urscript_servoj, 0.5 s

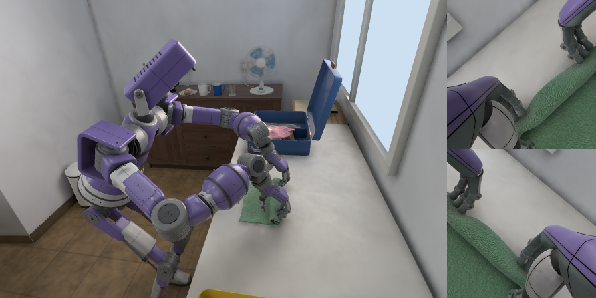R joints 100 34 -65 94 55 -82 43, 592 -97 37, -18 0 -98, 97 19 -18, 39, tips 15 20 124, 21 74 125, 4 74 125, -13 75 122. L joints 104 31 -71 94 55 -81 50, 588 67 36, -17 0 -98, -97 16 17, 40, tips 15 -19 124, 21 -74 125, 4 -74 125, -13 -75 122. Torso joints 339. Base. Camera 631 -801 690, -24 84 -49, 97 23 -7
servoj([1.7485, 0.5852, -1.1307, 1.6377, 0.9573, -1.4345, 0.7530]) # right
rq_move(151) # right
set_thumb([0.015, 0.020, 0.124]) # right
set_index([0.021, 0.074, 0.125]) # right
set_middle([0.004, 0.074, 0.125]) # right
set_ring([-0.013, 0.075, 0.122]) # right
servoj([1.8218, 0.5367, -1.2454, 1.6342, 0.9639, -1.4142, 0.8741]) # left
rq_move(150) # left
set_thumb([0.015, -0.019, 0.124]) # left
set_index([0.021, -0.074, 0.125]) # left
set_middle([0.004, -0.074, 0.125]) # left
set_ring([-0.013, -0.075, 0.122]) # left
set_torso([0.339])
set_base([0.000, 0.000, 0.0000])

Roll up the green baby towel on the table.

servoj([1.8313, 0.4815, -1.1379, 1.3845, 1.1454, -1.5475, 0.6288]) # right
servoj([1.8727, 0.4344, -1.2130, 1.3766, 1.1650, -1.5210, 0.7222]) # left
set_thumb([0.015, -0.020, 0.124]) # left
